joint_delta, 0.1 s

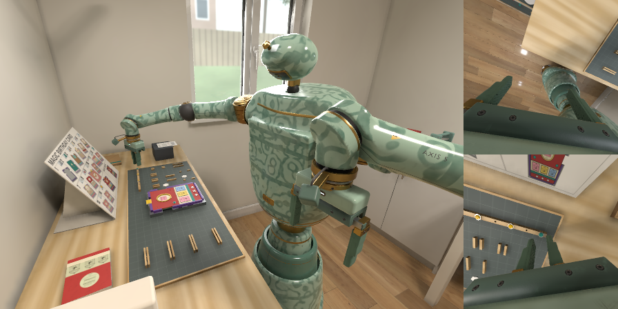R joints 81 67 -83 44 -116 93 -71, 470 -655 60, 1 0 -100, 33 -94 0, 23. L joints 106 79 -77 135 153 -130 105, 336 320 250, -1 0 -100, -1 -100 0, 110. Torso joints 289. Base. Camera 661 496 555, -52 -76 -39, -83 56 1

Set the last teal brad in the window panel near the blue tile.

R497497501495502497499500 L500500500500500500499500 B500500500
